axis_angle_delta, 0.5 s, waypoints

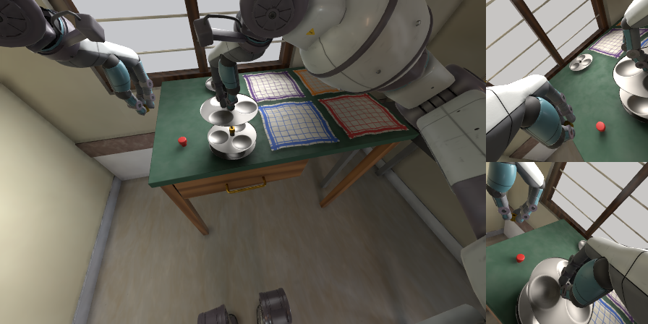R 623 -71 977, -1 0 -100, 96 27 -1, 2, tips 21 49 152, 33 67 154, 9 75 155. L 661 146 980, 0 -1 -100, -97 26 0, 6, tips 21 -43 153, 34 -68 154, 9 -71 154. Base. Head -14 54. Camera 247 -17 1228, 57 -14 -81, -24 -97 0

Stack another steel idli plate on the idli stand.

right position: -0.2 -0.2 -6.7; rotation: 0.00 -1.00 0.00 3.2; gripper: 0.0; thumb: -0.2 1.6 -0.6; index: 0.0 -0.3 -0.1; middle: -0.1 -1.4 -0.7
left position: 0.0 0.0 0.0; gripper: 0.0; thumb: 0.3 -1.8 -0.6; index: -0.2 1.0 -0.4; middle: -0.1 0.8 -0.4
